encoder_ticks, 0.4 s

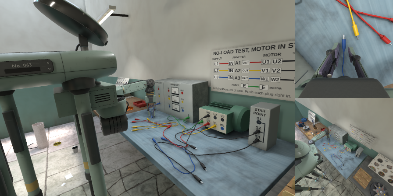R joints -82 98 88 78 -105 -99 121, 650 364 29, -8 -14 -99, -88 48 0, 26. Torso joints 594. Base. Camera 39 -646 437, 49 84 -23, 85 -51 -8
1120,3162,3047,2941,848,924,3421,26,594,0,0,2048

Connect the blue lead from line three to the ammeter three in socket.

1120,3155,3054,2944,853,934,3421,26,594,0,0,2048
